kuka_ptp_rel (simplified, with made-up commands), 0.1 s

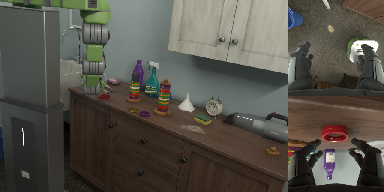R joints -37 16 6 72 122 71 124, 632 51 45, 76 -11 -64, 14 99 0, 79, tips 19 -47 147, 18 48 147, -18 46 146, -18 -47 146. L joints 45 -14 54 67 52 -137 97, 364 478 59, 0 0 -100, 0 -100 0, 126, tips 18 74 147, 18 -74 147, -18 -74 147, -18 74 147. Torso joints 737. Base. Camera -987 -876 646, 89 34 -31, 39 -92 9

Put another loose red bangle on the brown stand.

R: PTP_REL {A1 0.03, A2 0.24, A3 -0.32, A4 -0.56, A5 -0.02, A6 -0.64, A7 0.66}
R: GRIP(67.9)
R: SET_thumb({thumb_x 0.0, thumb_y 1.1, thumb_z 0.0})
